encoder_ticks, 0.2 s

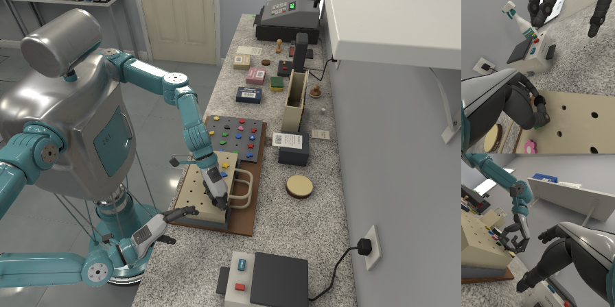R joints 10 95 -26 112 -142 -29 -139, 490 -316 154, 58 52 -63, 45 45 77, 96, tips 15 -12 123, 21 106 124, 4 106 125. L joints 94 -15 -85 52 68 -59 27, 557 -188 94, 0 0 -100, -73 69 0, 11, tips 17 -28 106, 18 -63 108, 7 -44 66. Torso joints 297. Base. Camera 688 -697 859, -12 69 -72, 99 17 0
2164,3126,1755,3323,435,1714,467,96,15,-12,123,21,106,124,4,106,125,3122,1883,1076,2638,2825,1382,2353,11,17,-28,106,18,-63,108,7,-44,66,297,0,0,2048

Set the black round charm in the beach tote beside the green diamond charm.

2164,3126,1755,3323,435,1715,467,96,15,-12,123,21,106,124,4,106,125,3117,1884,1075,2637,2823,1386,2353,7,17,-29,105,18,-59,106,7,-44,67,297,0,0,2048
